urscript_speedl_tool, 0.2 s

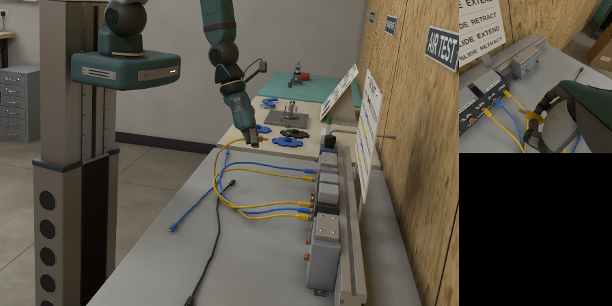R 99 361 1335, 39 83 40, 6 41 -91, 0, tips 18 36 106, 19 57 107, 6 40 64. Base. Camera 582, 2 28 96, 100 -9 0

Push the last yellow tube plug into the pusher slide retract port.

speedl(in_tool([-0.036, 0.232, -0.008, -0.19, 0.24, 0.45]), a=5)
rq_move(255)
set_thumb([0.000, 0.000, 0.000])
set_index([0.000, 0.000, 0.000])
set_middle([0.000, 0.000, 0.000])
set_base([0.000, 0.000, 0.00])
